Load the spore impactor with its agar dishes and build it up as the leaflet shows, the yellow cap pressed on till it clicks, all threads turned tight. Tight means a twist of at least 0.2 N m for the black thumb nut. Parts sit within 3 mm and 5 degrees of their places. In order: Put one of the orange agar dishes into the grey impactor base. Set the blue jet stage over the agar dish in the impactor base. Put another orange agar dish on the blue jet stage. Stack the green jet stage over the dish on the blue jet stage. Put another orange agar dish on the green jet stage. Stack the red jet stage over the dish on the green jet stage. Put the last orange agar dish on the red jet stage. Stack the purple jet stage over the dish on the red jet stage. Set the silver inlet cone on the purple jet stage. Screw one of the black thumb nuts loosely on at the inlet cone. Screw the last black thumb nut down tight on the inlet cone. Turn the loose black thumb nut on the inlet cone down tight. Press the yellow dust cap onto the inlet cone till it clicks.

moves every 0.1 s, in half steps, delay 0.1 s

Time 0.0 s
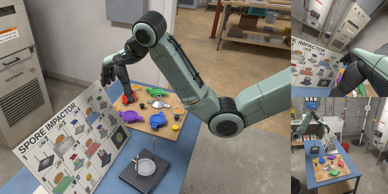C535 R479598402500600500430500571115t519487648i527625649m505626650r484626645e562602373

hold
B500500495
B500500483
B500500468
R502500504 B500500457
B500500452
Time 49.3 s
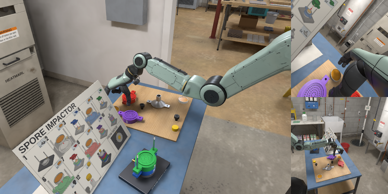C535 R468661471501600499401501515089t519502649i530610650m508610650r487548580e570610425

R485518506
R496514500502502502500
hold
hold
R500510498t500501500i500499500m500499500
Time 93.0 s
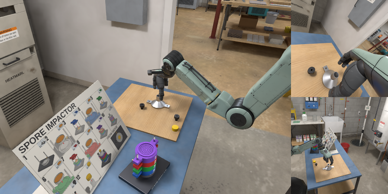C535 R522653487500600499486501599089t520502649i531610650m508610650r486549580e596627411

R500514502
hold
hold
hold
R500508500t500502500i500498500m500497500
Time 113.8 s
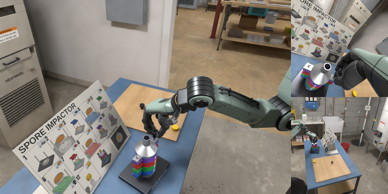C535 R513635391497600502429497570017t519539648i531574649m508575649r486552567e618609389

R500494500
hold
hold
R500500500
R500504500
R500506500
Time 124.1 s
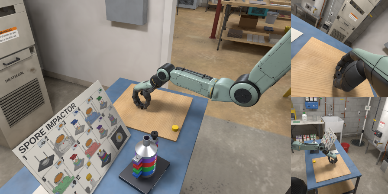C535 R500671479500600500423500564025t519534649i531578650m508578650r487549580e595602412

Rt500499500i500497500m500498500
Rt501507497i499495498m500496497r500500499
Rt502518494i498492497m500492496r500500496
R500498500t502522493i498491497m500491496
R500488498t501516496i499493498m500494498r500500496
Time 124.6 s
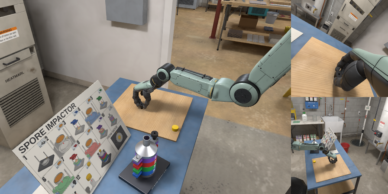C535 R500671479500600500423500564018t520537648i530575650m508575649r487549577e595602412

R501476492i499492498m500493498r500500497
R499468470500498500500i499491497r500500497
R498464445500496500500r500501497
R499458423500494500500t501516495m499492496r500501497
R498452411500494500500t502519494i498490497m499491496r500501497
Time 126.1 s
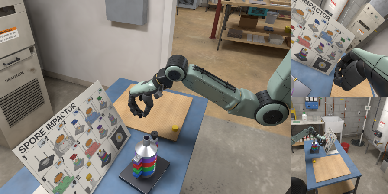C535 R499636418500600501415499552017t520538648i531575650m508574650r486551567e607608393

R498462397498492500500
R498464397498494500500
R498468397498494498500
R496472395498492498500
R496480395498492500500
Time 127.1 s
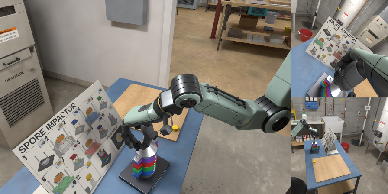C535 R498631370501600501409500542017t520538648i531575650m508574650r486551567e602607384

R500518500
R500506500500500502500
hold
hold
R502500500498500504500
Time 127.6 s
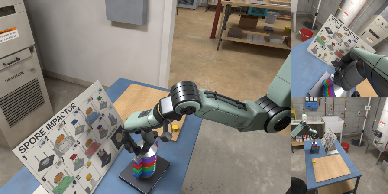C535 R497635370500600500409500542017t520538648i531575650m508574650r486551567e604607384

R504502500497500508500
R504502500t501522492i498486495
R502504500500500502500
R500504500
R500506500
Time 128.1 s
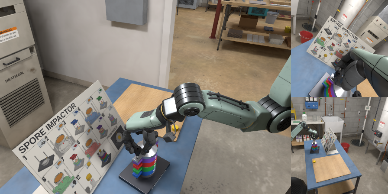C535 R498635370496600499409497542017t519538648i532574650m508574650r486551567e607608385

R500504500
R500504500
hold
hold
hold
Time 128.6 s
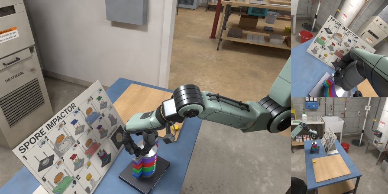C535 R498636370496600499409497542017t519538648i532574650m508574650r486551567e607608385

R500504500
R502508500
R502510500
R500510500
hold
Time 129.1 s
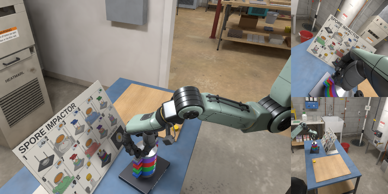C535 R498638370496600499409497542016t519538648i532574650m508574650r486551567e608608386

hold
Rt502517495i497490497m500491497
R502504500t501506499i499497499m500497499
Rt500499500i501500500m500501500
R502502500i501500500
Rt500499500i500500499
R500504498i499501500m500501500
R500502498t500497500i499503500m500503500
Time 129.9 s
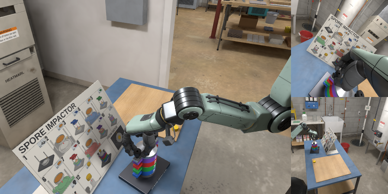C535 R498638370496600499409497542020t519537648i533576650m508576650r486551567e608608386

R500498504t500496500i500504500m500504500
R493494527500500496500t500497500
R485494545503500492500t500499500i500502500m500502500r500499502
R482496514r500498506
R483498472
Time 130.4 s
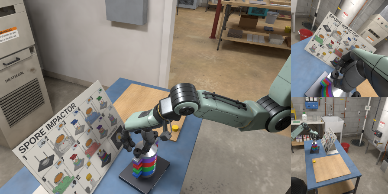C535 R497638375499600500409499542029t519532648i532580650m508580650r486551567e606608386

R477498451500500500500t502501500
R474498445t508503500
R501500454t510509500
R538500470t506508499
R548500505t500501500i499500500r500499503
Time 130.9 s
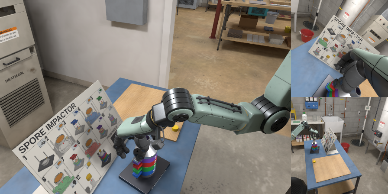C535 R493638365500600500409500542030t520532648i532580650m508581650r486549573e601606383

R536498536r500499505
R530502552t498498500m499493498
R522502551m499489497
R491504543i498493499m500493498
R460504530i498490499m500499500
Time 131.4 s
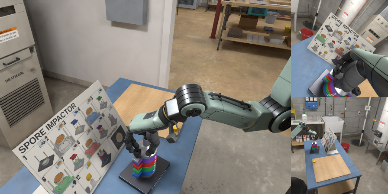C535 R501637373499600500409499541033t520532648i532588651m508581650r487548578e610608386

R458500495i499496499m500501500
R474500463i500499500r500500501
R478500449i500501500m500501500
R476498449i500502500r500500501
R503498456t508508500
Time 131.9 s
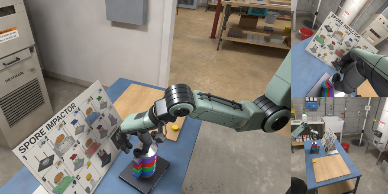C535 R494638370500600500409500542036t514525649i531579650m508580649r487548578e602607384

R538500470t504506500
R548500505t501501500r500500501
R536498536t499499500
R530502552
R522502553m499489497
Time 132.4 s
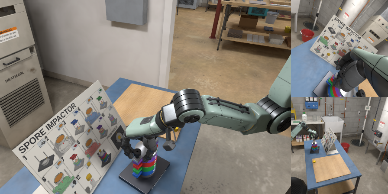C535 R499638367499600500409499541034t521532649i531581650m509590652r487548579e607608385

R493504545t499500500i499493499m500492498
R462504530i498490499m500499500
R458500495i499496500
R472500463i500499500m500502501
R476500449i500501500
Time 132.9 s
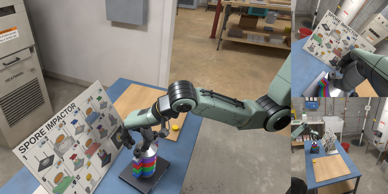C535 R496638375500600500409500542029t518531649i530579650m508579649r486548580e605607386

R476498449t507504500
R505498458t508509500i500501500
R539502472
R548502505t500501500
R536498536t499499500
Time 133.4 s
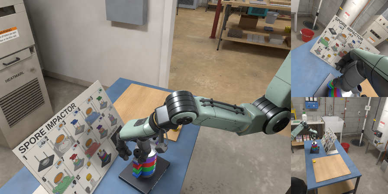C535 R496638364500600501409500542029t521533649i530580650m508580650r486548580e603607383

R530500552
R522502553t499499500m499489497
R493504545m500491497
R462504530i498491499m500498500
R458500495m500501501
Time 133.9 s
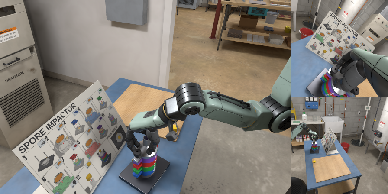C535 R501638375500600500409500541030t520532649i531583650m508579649r486548580e609608387

R472500463i500499500m500503501
R475500451i501501500
R476498449t507504500
R505498458t508509499i500501500
R539500472
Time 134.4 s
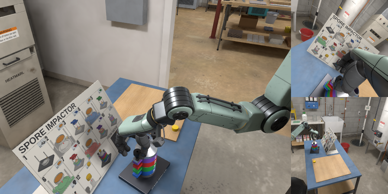C535 R493638369500600500409500542037t516525649i531580650m508581650r486548580e600606383

R548500505t500501500
R536498536
R530502552m499493498
R522504553m499488497
R493504545i498493499m500491497
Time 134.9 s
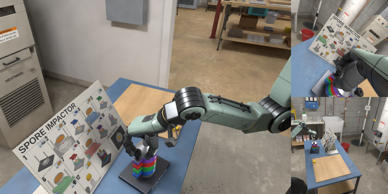C535 R501638370499600500409499541035t520532649i532587651m508586651r486548580e609608386

R460502530i498490499m500499500
R458500495i500496499
R472502463i500499500m500503501
R476500449t501500500i500501500
R476498449t507504500i500502500
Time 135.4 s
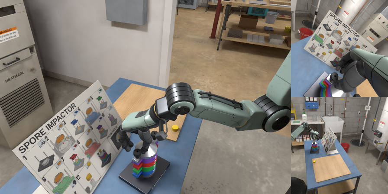C535 R495639373501600500409500542032t513528649i531579650m508580650r486548580e604607385

R505498458t508509499
R539500472
R548500505t500501500
R536498536
R530502552t498499500m499493498
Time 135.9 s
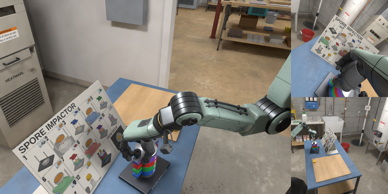C535 R497638364499600500409499542030t521533649i530581650m508584651r486548580e605607384

R522504551m499488497
R493504545i498493499m499491497
R462502532i498490499m500499500
R458500497m500502501
R472502463i500499500
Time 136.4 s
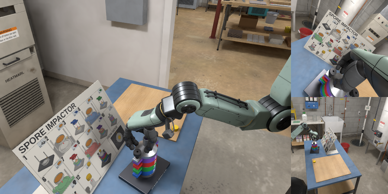C535 R498638376500600500409500542028t519532649i530581650m508578649r486548580e607608386

R476500449i501501500
R476498449t507503500
R505498456t508509500i500501500
R539500472
R546500505t500501500
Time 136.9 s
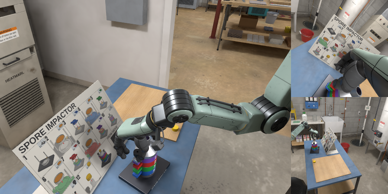C535 R493638366500600500409500542032t519529649i531580650m508580650r486548580e601606383

R532498534
R508502537
R487504523m499489497
R485502510m500492497
Rm500498499
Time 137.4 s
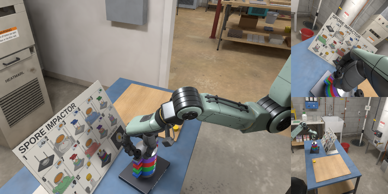C535 R498639369500600500409500541030t520532649i531581650m508581650r486548580e606608385

Rm500501500
Rm500502501
R499498506
R495500528
R489502543
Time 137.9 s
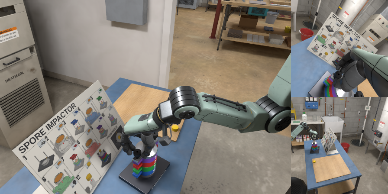C535 R497638370500600500409500542030t520532649i530581650m508580650r486548580e605607385

R488502515
R485500472
R478498449
R474498447t505504500
R503500456t507509499
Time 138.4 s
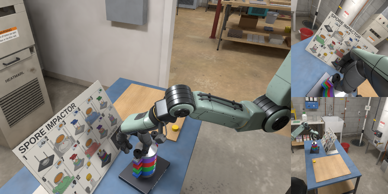C535 R494639370500600500409500542037t514525649i530581650m508580650r486548580e602607384

R539502472t503506499
R548500505t500501500
R536496536t499499500
R531500550
R522504551m499489497
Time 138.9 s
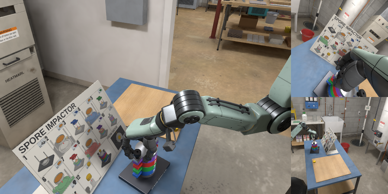C535 R500638367499600500409499541034t520533649i530581650m509590652r486548580e607608385

R493504545m499491497
R462502530i498490498m500498499
R458498495i500496499m500501500
R472502463i500499500m500503501
R476502449i500501501m500502501
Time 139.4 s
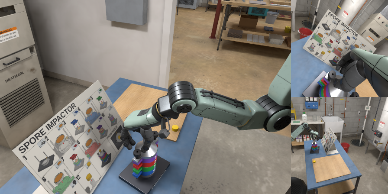C535 R496639375500600500409500542028t519532648i530579649m508579649r486548580e605607386

R476498449
R505498458t508508500i500501500
R539500472t503505500
R546500505t500501500
R534498536
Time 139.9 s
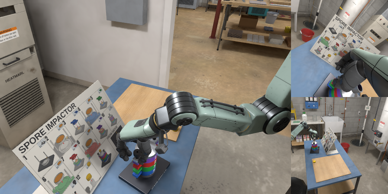C535 R496639364500600500409500542029t521532649i530580650m508581650r486548580e603607383

R530502552m499494498
R524504553m499489497
R493504547m499491497
R462502532i498490499m500498500
R458498495m500501501
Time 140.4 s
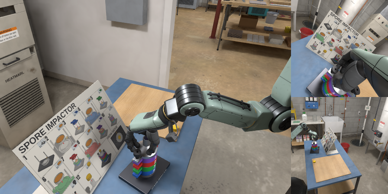C535 R500639375500600500409500541030t520532649i531583650m508579649r486548580e609608387

R472500463i500499500
R476500449i500501500m500502500
R476498449t507504500
R505498456t510509500
R540500470t505507499
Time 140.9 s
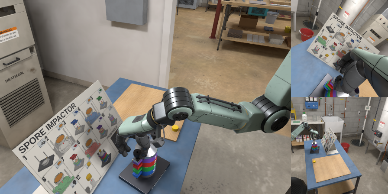C535 R493639367500600500409500542034t517527649i530580650m508581650r486548580e600606383

R546500505t501501500
R534498536t499499500
R530502554t498498500m499494499
R526504551m498488498
R500508522m499490498
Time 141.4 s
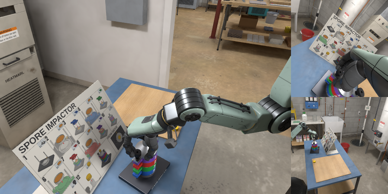C535 R500638369499600500409499541035t520532649i532586651m508587651r486548580e609608386

R475510491500498498500i498490498m500498499
R476506483500478498500i498491498m500501500
R489502491502458500500i499494499
R498500500500450502500i500499500m500502500
R502498502498452502500i501502501
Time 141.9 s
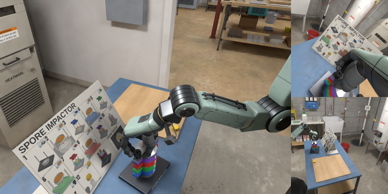C535 R497640370500600501403500526028t520531649i530578649m508580650r486548580e608608386

R502498502500470500500
R498500502500490500500
Ri500501500
hold
R502500500t500502500i500497500m500499500
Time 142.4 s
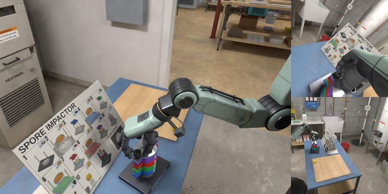C535 R497640370500600500400500503030t520531649i531580650m508581649r486548580e609608388

Rt500505500i500494500m500496500
Rt500509500i500491500m500492500
Rt500510500i500494500m500490500
Rt500501499i499497499m500501500
Rt501511496i498494497m500498498r500500498
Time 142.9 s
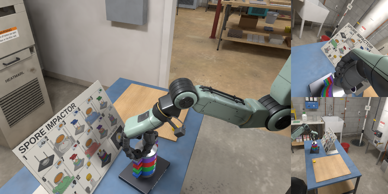C535 R497640370500600500400500503020t520536649i531576651m508576650r486548580e609608388

Rt502522492i498489496m500494496r500500496
Rt502523492i498488496m500491496
Rt502523492i498486496m500490496r500500496
Rr500500497
Rr500500497
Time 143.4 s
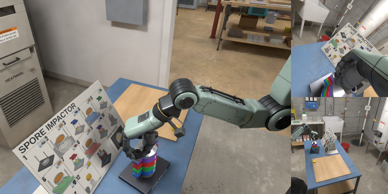C535 R498640370500600500400500503017t520539648i531575650m508575649r487548575e609608388

Rr500501497
R500500500500502500500
R500500500500514500500r500501497
R500498500500528500500
R502498500500534500500r500501497
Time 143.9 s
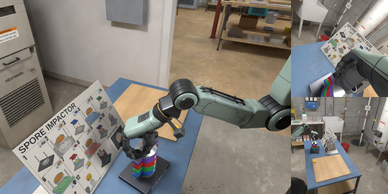C535 R498640370500600500400500508017t519538648i531574650m508575649r486549571e609608388

R502500500500534500500
R502500500500534500500
R502498500500536498500t505522493r500501499
R504500498502536498500t506523492i498486495m499489495
R504500498502536500500t507527491i497485495m499487495
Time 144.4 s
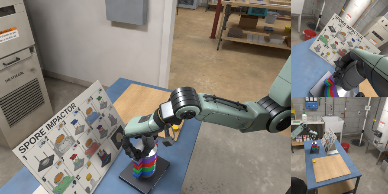C535 R498640370499600500407499536017t517539648i531574650m508576649r486550568e607608385

R504500500500534500500t507530489i497483494m499485494
R504498500500534498500t508531487i497482493m499485493
R504500498500536498500
R504500498500532498500
R504498500500520498500
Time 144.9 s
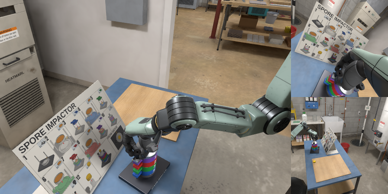C535 R498640370499600500426499568015t517540647i533574650m508576649r486551567e601606382

hold
Rt510529488i495482493m499484493
R504498500
Rt508522492i496486495m500488495
R504500500t503508498i499495499m501496499
Rt500499500i501500500m501501500
Ri500501500m500501500
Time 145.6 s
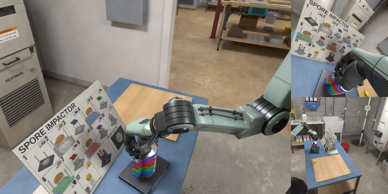C535 R498640370499600501433499574015t516541647i533574650m507576649r486551567e599606380

Rt500499500m500501500
R502498500t500499500i499500500
Rt500497500i499502500m500503500
Rt501492500i499507499m500507500r500499503
Rt502491501i499508499m500509500r500498507
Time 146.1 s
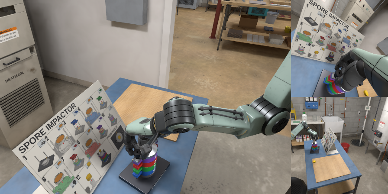C535 R498640370500600501433499574021t516538648i534577651m508579650r486551567e599606380

Rt503493501i497507499m500505500r500498509
Ri498502500m500501500r500498508
R500500500500496500500m500498500r500499505
R498500500500470500500i500498500m500497500r500500503
R498500500500444500500
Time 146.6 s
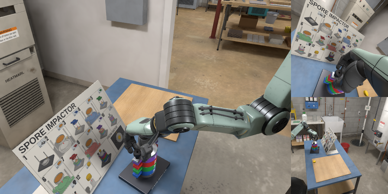C535 R498640370500600501432500574037t519529648i531585650m508586650r487548577e599606381

R500500504500432500500r500500501
R500500504498430500500
R498500504498432502500
R498500502500436502500
R498500502500458502500
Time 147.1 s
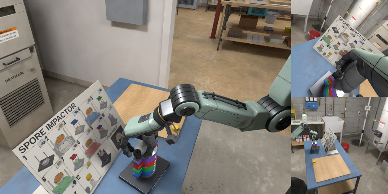C535 R498640370500600500402500522035t519529649i531584650m508583650r487548580e608608387

hold
R502500500498498500500
hold
R500500500500500500500
hold
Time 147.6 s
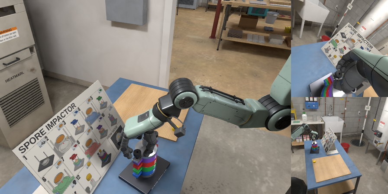C535 R498640370500600500400500503035t519529649i531584650m508583650r487548580e609608388

Rt500504500i500497500m500496500
Rt500507500i500493500m500493500
Rt500510500i500490500m500490500
Rt500511500i500489500m500489500
Rt500501500i499500500m500499500
Rt502512496i498497498m500496497r500500498
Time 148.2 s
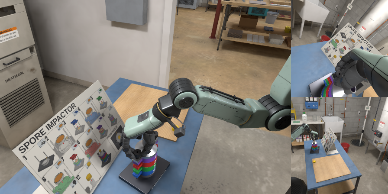C535 R497640370500600500400500503019t519537649i532575650m508574651r487548580e609608388

Rt503525490i498491496m500490494r500500496
Rt504533487i498485495m499485493
Rt503530488i498485495r500500496
R498498500500498500500t503531487i497483494m499484493r500500497
Rr500500497
